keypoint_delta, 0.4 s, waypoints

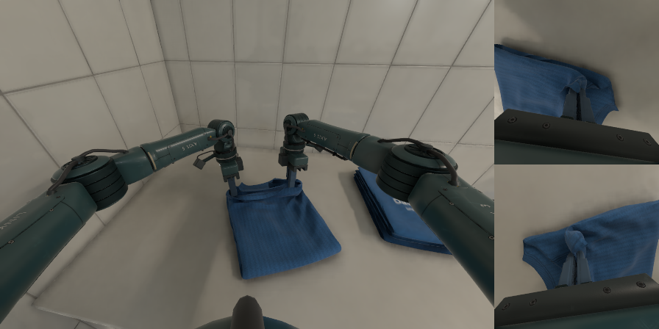R 153 421 467, 2 98 -18, 24 -18 -95, 4. L -46 421 425, 13 98 -17, -23 20 95, 4. Base. Head 0 36. Camera 1302, 0 59 81, 100 0 0

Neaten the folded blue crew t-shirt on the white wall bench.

R499504503498500506501499497 L500505501497501508499500499 B500500500 E501500
